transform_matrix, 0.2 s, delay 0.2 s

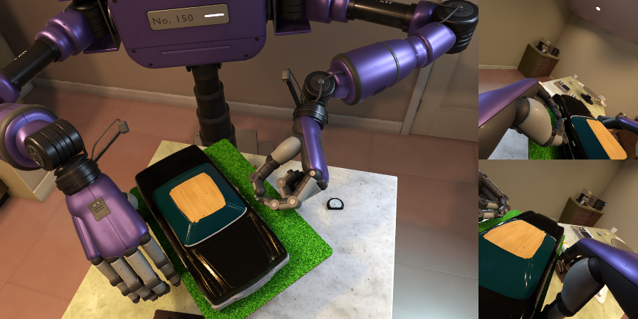R 865 -80 144, -10 15 -98, 87 49 -1, 168, tips 27 -13 217, 37 182 218, 7 183 219, -22 184 213, -49 181 180. L 790 191 207, 46 -80 -38, -86 -51 3, 0, tips 28 -64 196, 32 -95 198, 12 -78 113, -18 -74 100, -38 -72 92. Camera 1324 197 971, -66 -6 -75, 2 100 -9
right matrix: -0.480 0.872 -0.097 0.865 0.860 0.490 0.146 -0.080 0.175 -0.013 -0.985 0.144; gripper: 0.168; thumb: 0.027 -0.013 0.217; index: 0.037 0.182 0.218; middle: 0.007 0.183 0.219; ring: -0.022 0.184 0.213; little: -0.049 0.181 0.180
left matrix: 0.214 -0.863 0.458 0.790 -0.320 -0.505 -0.801 0.191 0.923 0.025 -0.384 0.207; gripper: 0.000; thumb: 0.028 -0.064 0.196; index: 0.032 -0.095 0.198; middle: 0.012 -0.078 0.113; ring: -0.018 -0.074 0.100; little: -0.038 -0.072 0.092

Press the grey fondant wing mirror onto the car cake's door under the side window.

right matrix: -0.479 0.873 -0.096 0.865 0.860 0.488 0.146 -0.080 0.175 -0.013 -0.985 0.144
left matrix: 0.217 -0.862 0.458 0.792 -0.322 -0.506 -0.800 0.191 0.922 0.026 -0.387 0.205; gripper: 0.001; thumb: 0.030 -0.068 0.194; index: 0.032 -0.090 0.196; middle: 0.012 -0.077 0.113; little: -0.037 -0.072 0.092
